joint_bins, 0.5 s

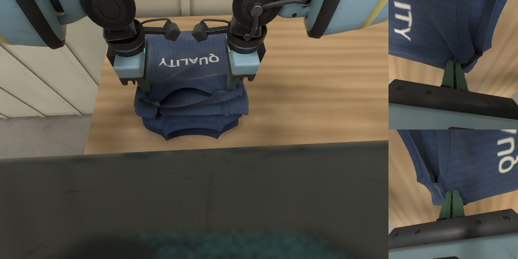R joints 129 31 -107 110 -83 77 -13, 454 -112 941, 1 -1 -100, 100 0 1, 2. L joints 125 31 -102 109 96 -81 -12, 454 105 944, 0 0 -100, -100 0 0, 2. Torso joints 419. Base. Head -3 66. Camera 167 -3 1303, 41 -2 -91, -5 -100 0

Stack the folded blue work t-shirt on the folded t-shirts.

130 130 129 139 127 128 137 0 133 131 125 139 130 131 135 1 128 128 128 128 128 128
